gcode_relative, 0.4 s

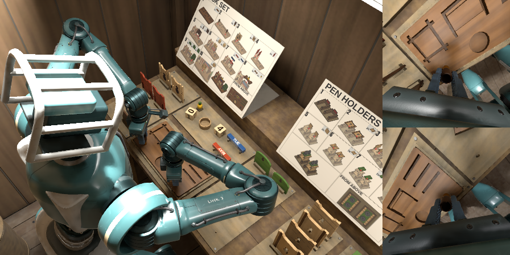R 286 -62 55, 0 0 -100, -67 -74 0, 25. L 307 147 56, -1 -1 -100, -81 -59 2, 25. Base. Camera -95 -573 1191, 40 45 -80, 74 -67 -1

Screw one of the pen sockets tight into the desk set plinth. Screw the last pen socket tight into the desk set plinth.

T1 G91 G1 X0.2 Y0.2 Z-0.3 A-0.1 B0.0 C-51.5 S0.4
T2 G91 G1 X0.3 Y0.3 Z-0.3 A-0.2 B-0.7 C-51.9 S0.4
